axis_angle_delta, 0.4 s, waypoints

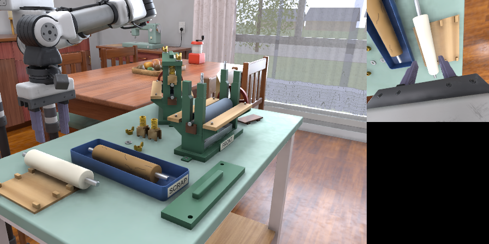R 509 -326 969, 0 1 -100, -31 -95 0, 53. Base. Camera 965 -887 1229, -24 91 -33, 97 26 1

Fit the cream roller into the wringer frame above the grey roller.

position: -0.3 -0.1 -0.4; rotation: -0.47 0.87 -0.18 0.3
